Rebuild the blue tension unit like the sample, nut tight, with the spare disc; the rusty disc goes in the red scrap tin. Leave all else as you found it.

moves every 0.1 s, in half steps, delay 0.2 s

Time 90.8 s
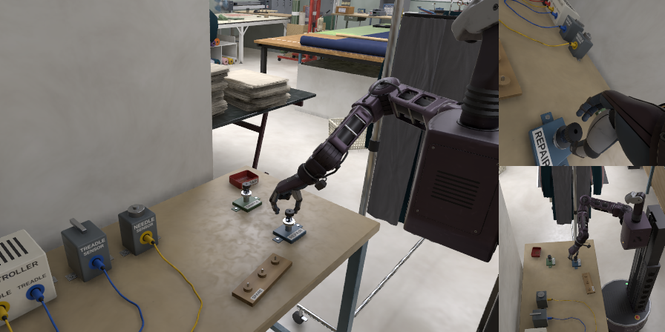C526 R531647485500600500402500518038t506513604i520563605m505564606r492534555l482533550e601571518

R470500487500472500500t506506501e486500497
R471498501500472500500t504509500
R477500511500470500500t501511500
R487500520500470500500t498510499e495478497
R498500524500472500500t494507499e500476498
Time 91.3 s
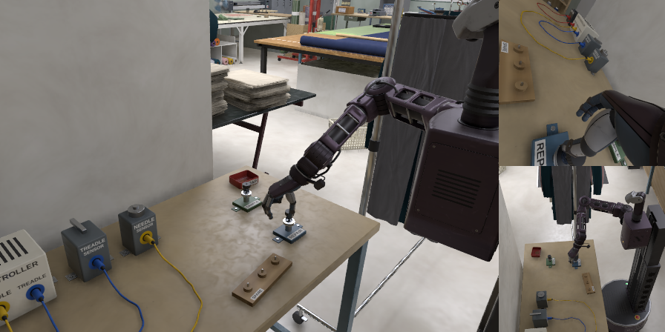C526 R526647481500600500400500493040t518511605i520563605m505564606r492534555l482533550e597570517

R502502527500478500500t492502499
R494502525t492497500
R497500522t494493501
R516498520t498494501
R536498513t501496501
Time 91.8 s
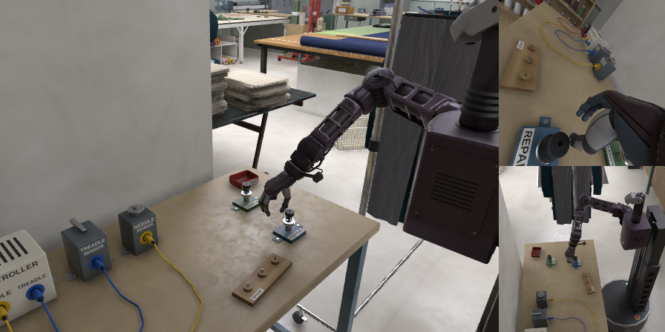C526 R524647487500600500403500475030t512521604i520563605m505564606r492534555l482533550e595564516

R548498499
R543498483
R530498470
R517500471500492500500
R507500481500478500500
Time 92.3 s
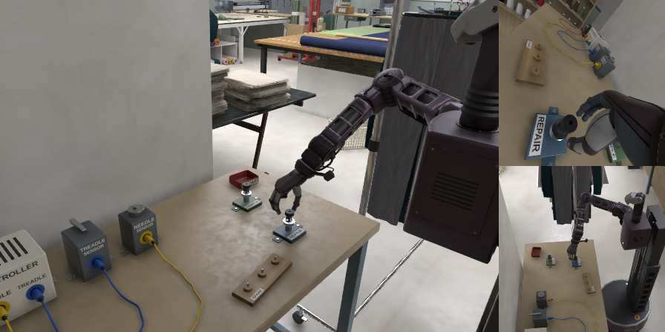C526 R533647488500600500403500476035t512516605i520563605m505564606r492534555l482533550e603565519

R502500492500476500500
hold
hold
hold
hold
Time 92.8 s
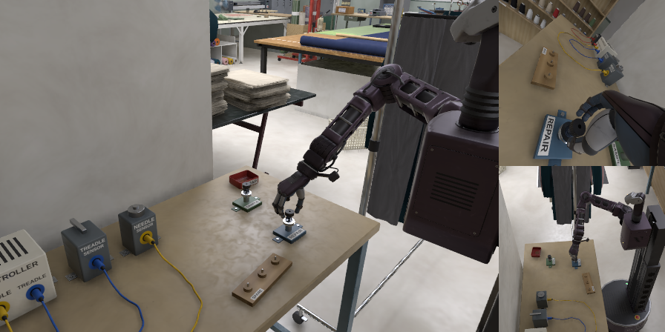C526 R534647485500600500407500464035t512516605i520563605m505564606r492534555l482533550e601562518

hold
R500500498t500507500i500494500m500493500
R500502498t500513500i500488500m500487500
Ri500488500
Rt501511498i499495499m500495498
Rt503525490i498491496m499491494r500500498l500500498
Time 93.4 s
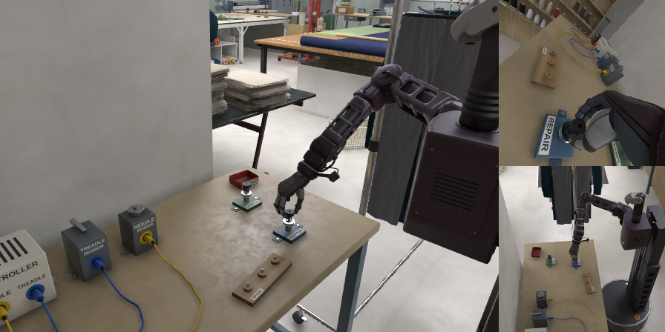C526 R534648485500600500407500464021t512522605i520556606m505556606r492534555l482533550e601562518

Rt505537479i497484492m499484490l501500498
R499500498t505537480i497483493r500500498
R497498495500504500500t506537479i497481492m500483491r500500498l501501498
R497498493500528500500i497480492m500483491r500500498
R499500496500558500500t507537478r500500498l500500498
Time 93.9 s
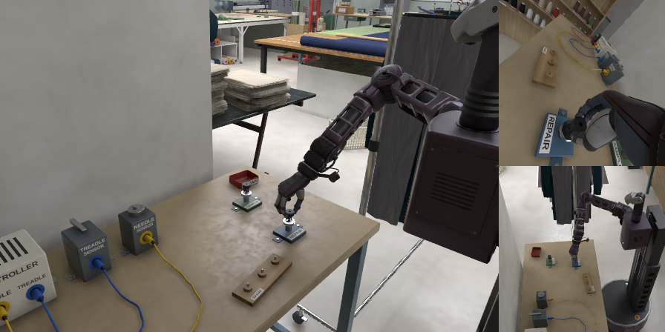C526 R534648485500600500407500464016t512526604i519555605m505554604r492534553l483533548e602562518

R499498498500578500500r500500498l500500498
R499498498502582500500r500500498
R499498496501582502500e481544491
R499498498501582502500r500500498l500500498
R497498497500582502500e451520482
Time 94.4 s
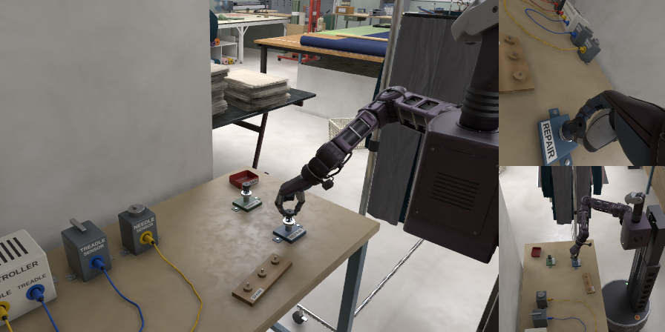C526 R534648485501600500401501516016t510526604i519555605m507554604r492534550l482533545e607577520

R497498497500582500500e433496478
R497498495500582500500t509537478r500501499l500501499e404448465
R497498495500582498500
R497498497502582499500e385400432
R496496499502582499500e399412425
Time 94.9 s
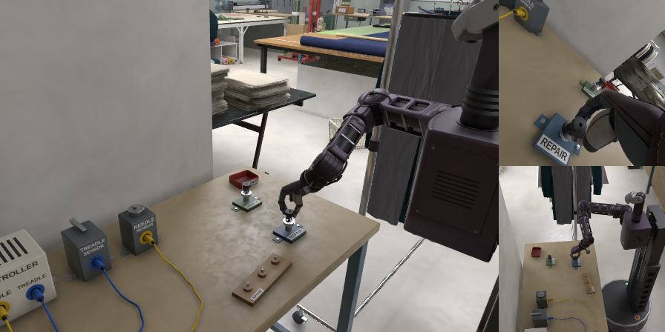C526 R534648485500600499435501576016t510526604i519555605m507554604r492535548l482534543e593578515

R498496500502582500500m497482491r499501499l500501500e419436427
R498496500502584500500e437464436
R498498500502584500500e448470440
R498498500502582499500m500485493e456478444
R500496500500582500500e463480448
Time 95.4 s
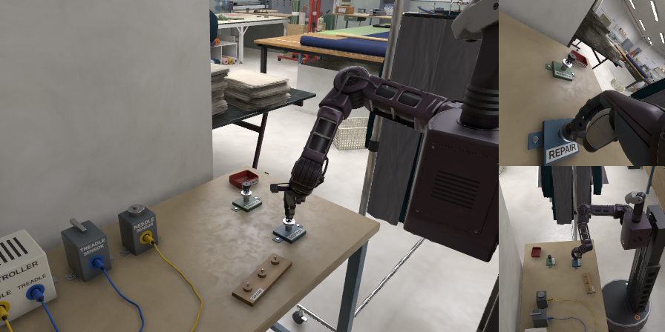C526 R534648485500600500499500600016t512526604i518555605m503553604r491536547l482535543e571561499

R500496502500582500500
R500496502500582500500e481508477
R500498502500582500500e483506477
R502498500502582500500e483502475
R502496500502578500500e486504480
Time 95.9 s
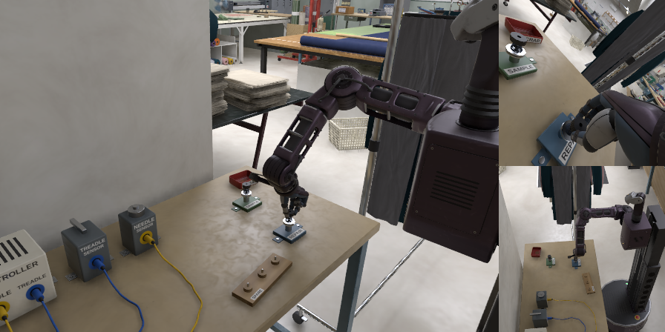C526 R534648485500600499563500578016t511526604i518555605m502553604r491536547l482535543e563558489

R502496500500552500500
hold
R502496499500506500500
hold
hold
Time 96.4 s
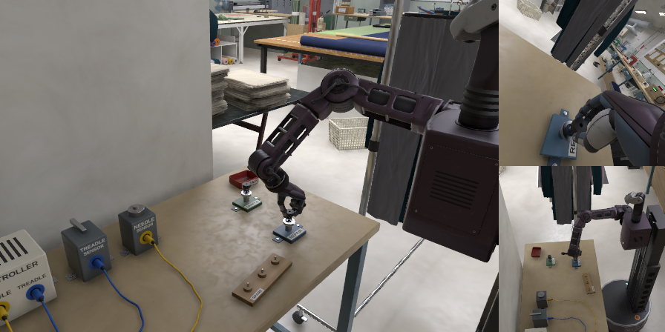C526 R534648485500600500590500544015t508526603i518555605m502554604r491536547l482535543e560559485

Rt506520493i500490497m501492497
R502494499t501500500i500499500m500499500
Rt500498500i500502500m500502500
R502496499500494500500t500497500i499505500m499504500
R502496499500456500500t501491500i499510500m500509500r500500501l500500501e506492508
R502498499500416500500t503490500i500509500m501508500r500499504l500500503e514492520
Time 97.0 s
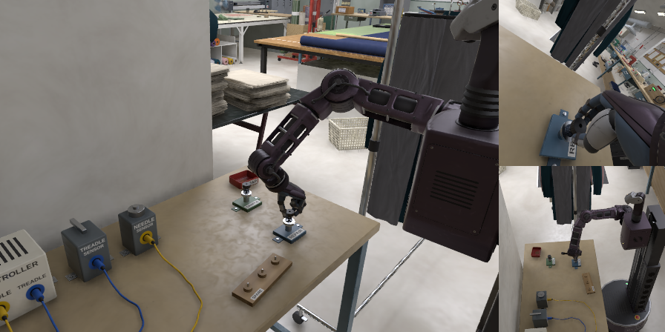C526 R534647485500600500590500543020t508523604i519556605m503555605r491536547l482535543e560559485

R500498498500392500500t504493500i501503500m502505500r500499503l500499503e518482521
R499500498500388500500t503498500m502501500r500499505l501498505
R499500498500386500500r500499504l501498503e519474517
R500498498500388500500m501500500r500499504
R502498499500388502500l500500501e544488549
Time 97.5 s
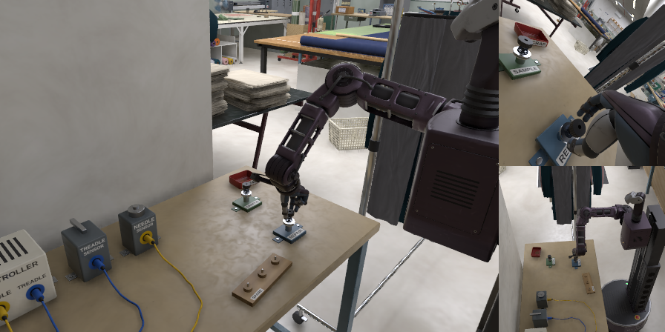C526 R534647485501600500543500590037t512514604i519563605m504563605r491535551l482534546e563556488

R501498496500396502500l500500501e558514569
R501500496500430502500
Rl500500501e523512526
hold
hold
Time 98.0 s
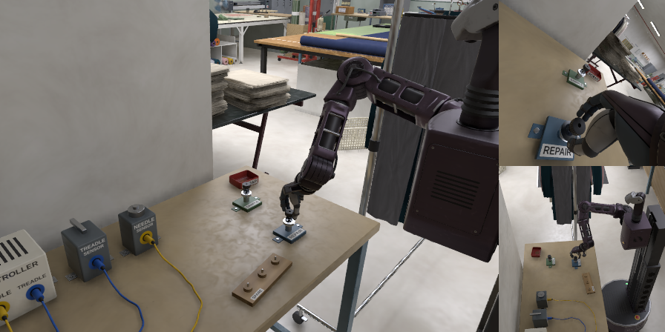C526 R534647485500600500458500591036t512515604i520563605m505563605r491534555l482533549e573554499

hold
hold
hold
R498500500
hold
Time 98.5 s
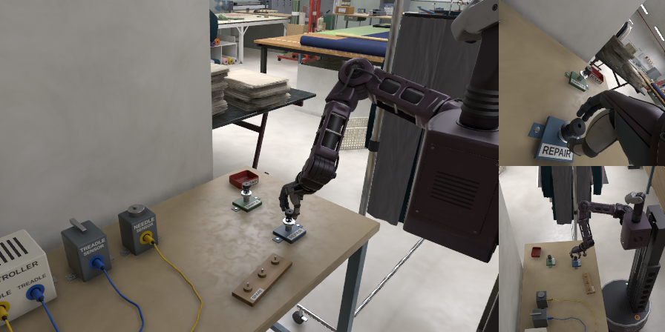C526 R534647485500600500457500590036t512515604i520563605m505563605r491534555l482533550e574555500

hold
R500498498
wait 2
R500500498t501511500i500489500m500489500
R500502498e504512507
Rt500511500i500489500m500488500e506512510
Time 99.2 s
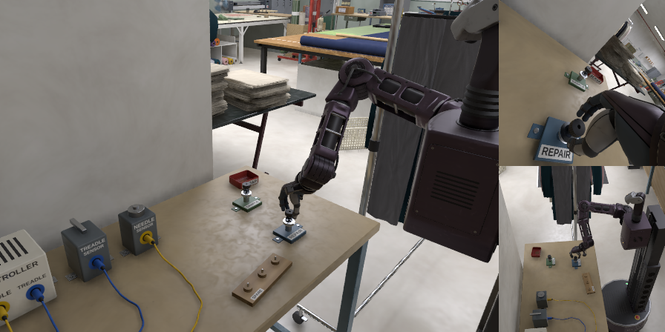C526 R534647485500600500457500590035t512515604i520563605m505563605r491534555l482533550e574555500

Rt500497500i500495500m500495500
Rt501507499i500496499m500497499
Rt503525491i498489496m500490495r500500498l501500499
Rt505540481i497483492m499484491l501500498
R501500496500504500500t506542477i497481491m499482490r500500497
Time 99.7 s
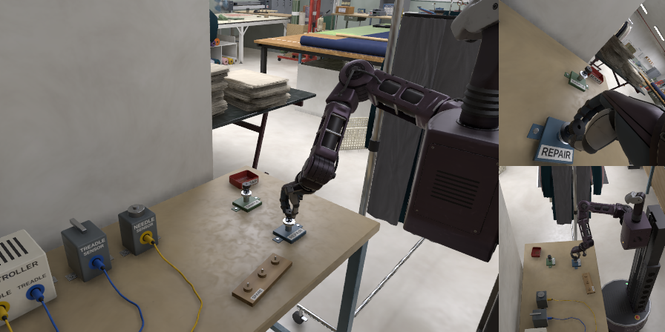C526 R534647485500600500457500590020t513520605i520553605m505553605r491534555l482533550e574557502

R500500498500528500500t505542477i497478490m499480489l501500498
R500500498500556500500r500500498l501500498
R500500498500572500500t505540478i496479491r500500498e460502460
R502500499500576498500t507539480i498481492m498480490r500500498l500500498e458492453
R505500497500576498500t510536482i499483493m498481490r500500498l500500498e462484452
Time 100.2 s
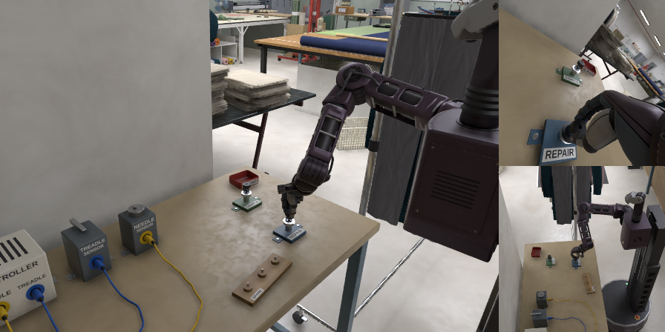C526 R534648485500600499480500598016t510523604i519551605m506553605r491534552l483533547e572558500

R507500497500578498500t513533486i498487495m498482492r500500498e467494457
R504498499502576500500t514528488i495490496m499485493r500501498l500501498e472498463
R502498499500576500500t515524491i495491496m500487494
R504500499500576500500t516521492i497491496m500488494e488518489
R505500497500574500500t517519494i497491497m501488495r500501499l500501499e489514487
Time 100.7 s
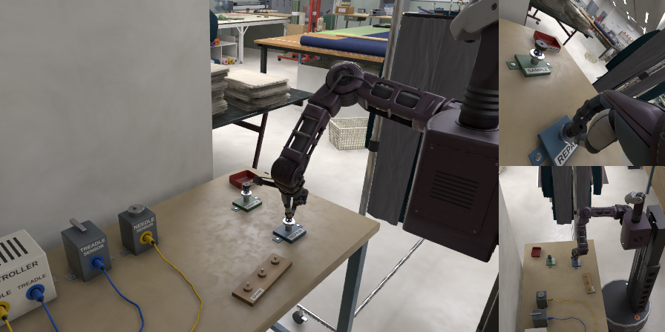C526 R533648485500600500543500590014t504525603i521550605m504554606r492534549l482534544e563556489

R505498497500558500500m501486494e489504485
R505498497500542500500t517522492i496491497m500484493r500501499
R503498497500500500500t517524491i496490496m499483492r500501499
hold
Rt517525490
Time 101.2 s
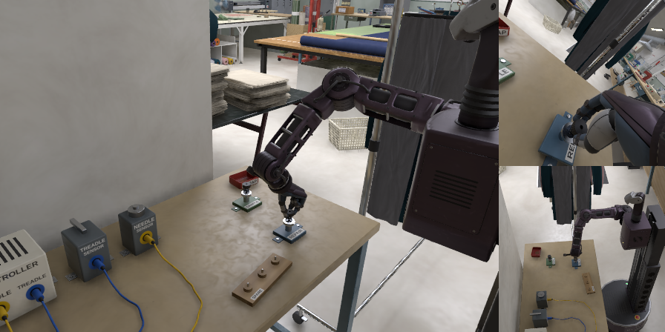C526 R534648485500600500580500560016t507524604i521551605m507554606r492535547l482535543e561559486

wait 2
Rt513524491m498486493
R498498500t508512497i499494498m499493497
R498496500t500499500i500501500m500501500
Rt500498500i500502500m500502500
R498494500t501496500i500504500m500504500
R498482500t502490500i500513499m500511499r500500501l500500501
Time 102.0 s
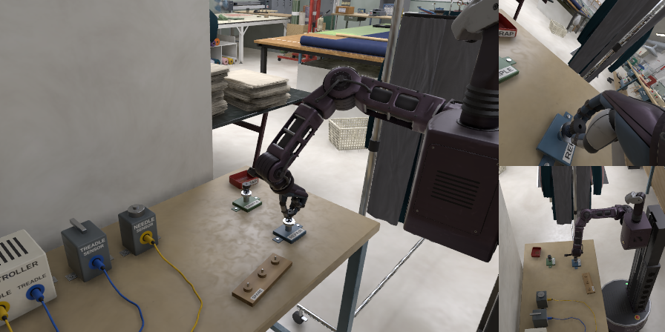C526 R534647485500600500575500566018t509523604i521553606m507554606r492536547l482535543e561558486

R500464498t504482500i499519500m499520499r500499503l500499503
R502444500t503487500i499515499m499515499r500497504l501498504e510450494
R501432504501496502500t502493500i499508500m499507500r500499505l501498505e513436489
R501438506506486508500l500500503e518440494
R501452504510474511500r500500503l500500503
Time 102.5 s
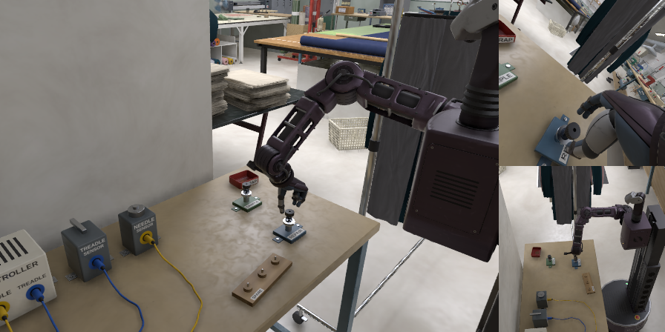C526 R534641486500600500576500565051t512507604i520570606m506572605r492534550l482534545e562553486

R501460506511468515500
R502460511513468515500r500500502
R501460513513468515500
R501460513513468515500e529460507
R501460513513468515500r500500501e533464510
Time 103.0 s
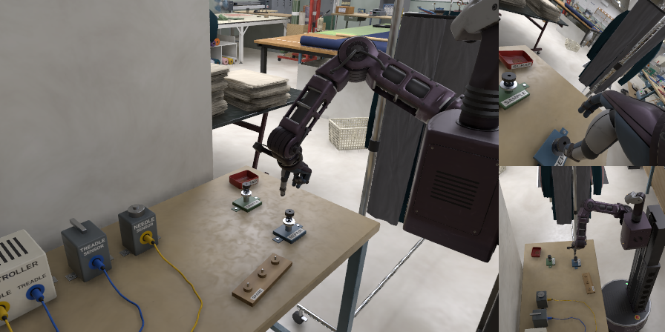C526 R533628488489599507561501579053t512506604i520572605m506572605r492534554l482533549e568539485

R501462513511470515500
R502468511509476512500
R500474508508480510500
R500486502
R500494500
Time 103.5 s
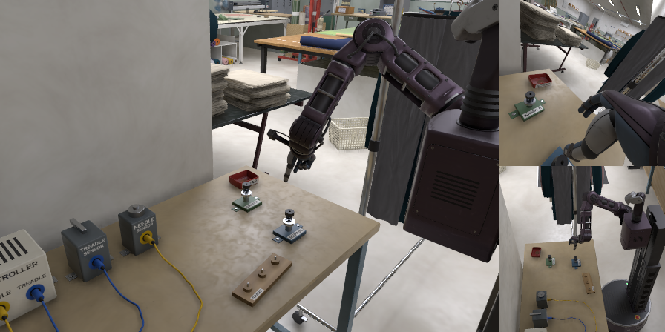C526 R533619492474596511538499592053t512506604i520572605m506572605r492534555l482533550e575530487

R500500498502500500500
R500500498
hold
hold
hold
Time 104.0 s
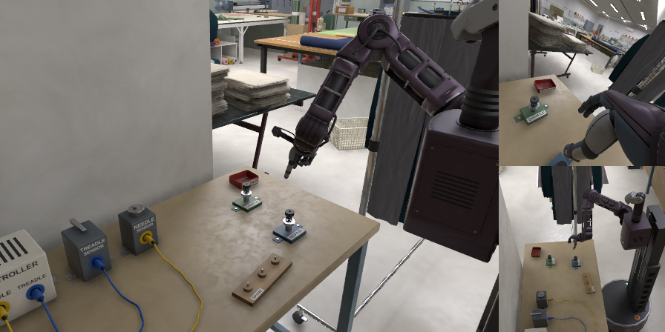C526 R533617493471595513533498594053t512506604i520572605m506572605r492534555l482533550e577528487

hold
hold
hold
hold
hold
